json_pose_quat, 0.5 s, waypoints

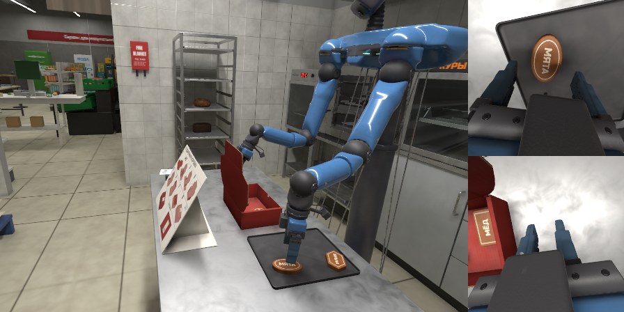R 598 -154 921, 49 2 -87, 3 -100 0, 28. L 593 455 877, 6 -3 -100, -36 -93 1, 83. Base. Camera 974 1094 1398, -27 -92 -30, -96 27 4
{"right": {"position": [0.598, -0.154, 0.921], "rotation": [0.005, -0.968, -0.015, -0.251], "gripper": 0.028}, "left": {"position": [0.593, 0.455, 0.877], "rotation": [0.011, 0.982, -0.185, 0.035], "gripper": 0.083}, "base": [0.000, 0.000, 0.000]}

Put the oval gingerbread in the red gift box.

{"left": {"position": [0.593, 0.454, 0.825], "rotation": [0.006, 0.985, -0.170, 0.037], "gripper": 0.071}}
